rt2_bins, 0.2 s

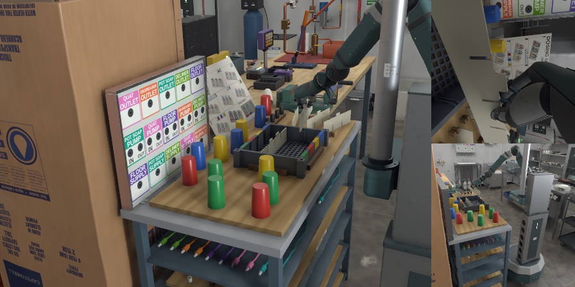R 393 516 190, 65 12 -75, -18 98 0, 0, tips 15 41 124, 23 53 126, 6 54 125. Base. Camera -1158 17 689, 80 47 -37, 49 -87 -5

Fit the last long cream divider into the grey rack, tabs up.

0 128 128 128 128 128 128 255 128 128 128 128 128 128 128 128 128 83 129 122
